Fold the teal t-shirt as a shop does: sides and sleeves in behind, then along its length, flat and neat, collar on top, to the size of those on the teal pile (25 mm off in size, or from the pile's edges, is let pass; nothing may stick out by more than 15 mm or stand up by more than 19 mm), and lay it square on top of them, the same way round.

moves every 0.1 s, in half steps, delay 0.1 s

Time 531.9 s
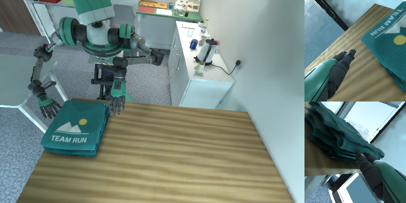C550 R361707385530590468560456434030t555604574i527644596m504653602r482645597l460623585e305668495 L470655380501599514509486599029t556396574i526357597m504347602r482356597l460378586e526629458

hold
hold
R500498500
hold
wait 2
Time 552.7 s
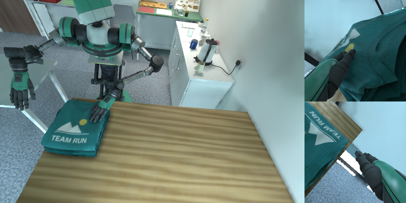C550 R357654380499599514505514401030t555604574i527643597m504653602r482645597l460623585e315646459 L444694382488598483556521580029t556396574i526357597m504347602r482356597l460378586e528648465

hold
hold
L502492501501498498500
L502486501
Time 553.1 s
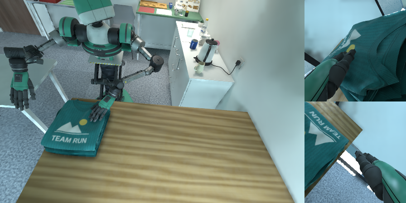C550 R357654380499599514505514401030t555604574i527643597m504653602r482645597l460623585e315646459 L444693382488598483556521580029t556396574i526357597m504347602r482356597l460378586e528648465

L501480498503496499500
L501480498503494499500
L502476501503494497500
L502476501503494497500
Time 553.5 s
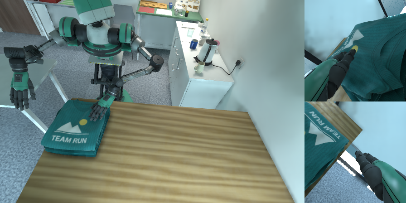C550 R357654380499599514505514401030t555604574i527643597m504653602r482645597l460623585e315646459 L444689382490598484553518583029t556396574i526357597m504347602r482356597l460378586e527646464

L500472500503494497500
L500470500503494499500
L500468500505494498500
L500470500505492498500
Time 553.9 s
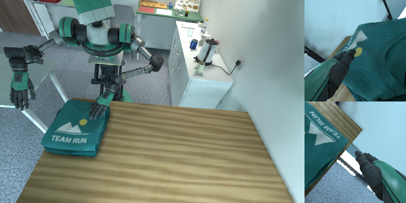C550 R357654380499599514505514401030t555604574i527643597m504653602r482645597l460623585e315646459 L444683382492599487550515585029t556396574i526357597m504347602r482356597l460378586e527644462

L500468500506490496500e493482486
L499468502508488497500e492480484
L499466502510484497500
L497468501510484497500
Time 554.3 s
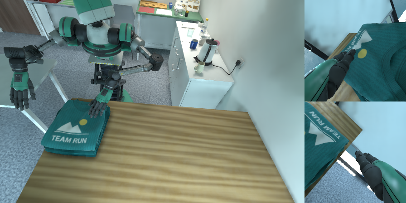C550 R357654380499599514504514401030t555604574i527643597m504653602r482645597l460623585e315646459 L444677382495600492543510590029t556396574i526357597m504347602r482356597l460378586e525641459

L498464499510484497500
L498466499510484496500
L497466501510484496500
L495466502510486497500
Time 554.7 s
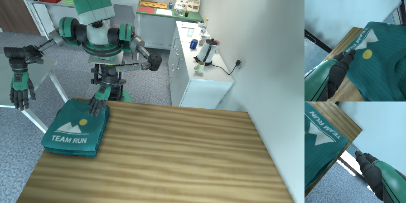C550 R357654380499599514504514401030t555604574i527643597m504653602r482645597l460623585e315646459 L444670383498600499532502595029t556396574i526357597m504347602r482356597l460378586e522638455

L495466502510486497500
L497468501508486497500
L496470500508486497500
L495472502508486497500
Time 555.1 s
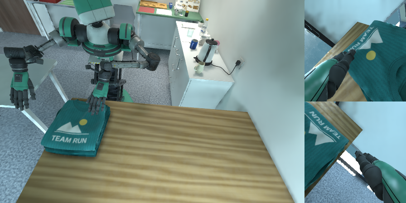C550 R357654380499599514505514401030t555604574i527643597m504653602r482645597l460623585e315646459 L443664383499600505523496597029t556396574i526357597m504347602r482356597l460378586e518635452

L495472502508488497500
L497474503508488497500
L495476502508490497500
L495478502507490499500
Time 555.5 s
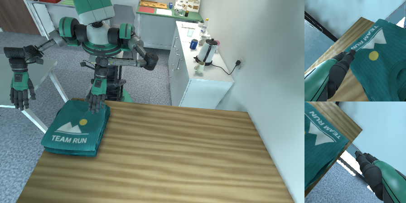C550 R357654380499599514505514401030t555604574i527643597m504653602r482645597l460623585e315646459 L442658384501599511514489598029t556396574i526357597m504347602r482356597l460378586e514632448

L496480500505490498500
L497482501505492498500
L497490501503496499500
hold
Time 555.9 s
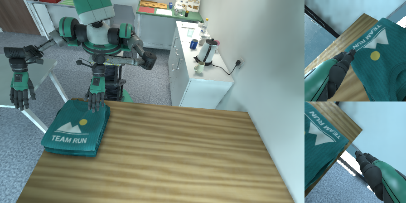C550 R357654380499599514505514401030t555604574i527643597m504653602r482645597l460623585e315646459 L442655384501599514509486599029t556396574i526357597m504347602r482356597l460378586e511630447

hold
hold
L511498500e510494506
L522498498
L534498497
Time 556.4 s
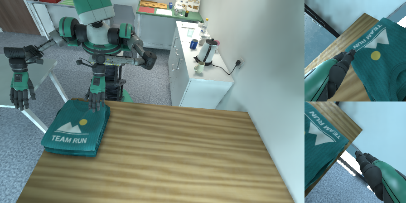C550 R357654380500599514505514401030t555604574i527643597m504653602r482645597l460623585e315645459 L444655384501599514509486599029t556396574i526357597m504347602r482356597l460378586e513630448

L539502494
L544500494
L544500492
L548498494
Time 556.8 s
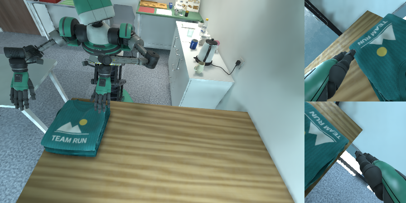C550 R357654380500599514505514401030t555604574i527643597m504653602r482645597l460623585e315646459 L452655383501599514509486599029t556396574i526357597m504347602r482356597l460378586e518630451

L550500495
L548500494
L546500493
L544498492
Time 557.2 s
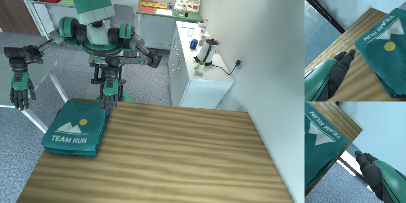C550 R357654380500599514505514401030t555604574i527643597m504653602r482645597l460623585e315646459 L462655381501599514509486599029t556396574i526357597m504347602r482356597l460378586e522631455

L541498495
L536500496
L528500496
L516500498
